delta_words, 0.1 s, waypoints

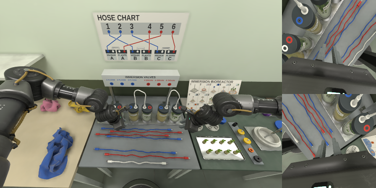R 251 589 325, -27 92 29, 38 -17 91, 21. L -103 595 340, 28 92 28, 34 18 -92, 21. Base. Head 0 45. Camera 782, 0 70 71, 100 0 0

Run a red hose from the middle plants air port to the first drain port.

R left 21 down 12 near 3 tipnear 5 ccw 5 tipright 7 L left 62 down 12 near 1 tipnear 5 cw 5 tipleft 9 B500500500
